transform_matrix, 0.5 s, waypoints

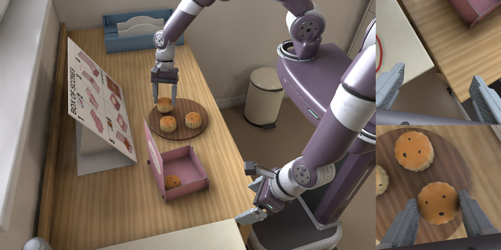R 512 -285 66, 13 32 -94, 92 -39 -1, 58. L 414 232 120, 34 -31 -89, -68 -73 0, 94. Base. Camera 683 579 803, -21 -68 -70, -96 29 1
right matrix: 0.372 0.919 0.131 0.512 0.861 -0.395 0.320 -0.285 0.345 -0.006 -0.938 0.066; gripper: 0.058
left matrix: 0.652 -0.679 0.336 0.414 -0.604 -0.734 -0.311 0.232 0.458 0.000 -0.889 0.120; gripper: 0.094
base: 0.000 0.000 0.000

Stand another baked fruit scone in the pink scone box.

right matrix: 0.193 0.979 0.064 0.487 0.918 -0.203 0.342 -0.180 0.347 -0.007 -0.938 0.120; gripper: 0.055
left matrix: 0.652 -0.679 0.337 0.413 -0.604 -0.734 -0.312 0.233 0.459 0.000 -0.888 0.120
